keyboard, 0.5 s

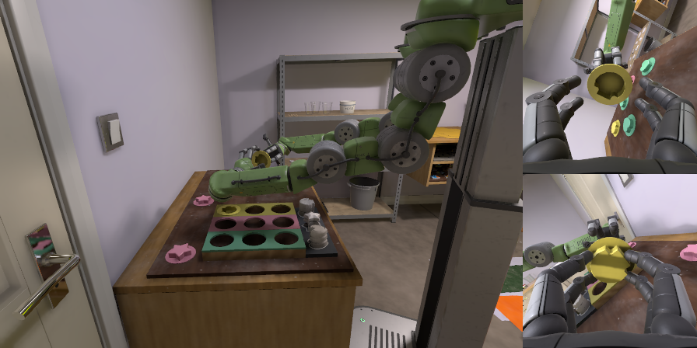R -1 285 999, -41 0 -91, -79 51 35, 43, tips 19 -31 146, 18 28 146, -18 30 146, -18 -29 146. L -20 284 952, 41 0 91, 33 93 -14, 83, tips 19 50 146, 18 -49 146, -18 -50 146, -18 49 147. Base. Camera 456, -1 33 95, 100 3 0

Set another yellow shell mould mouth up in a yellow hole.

R> x15 L> d5 w17 q1
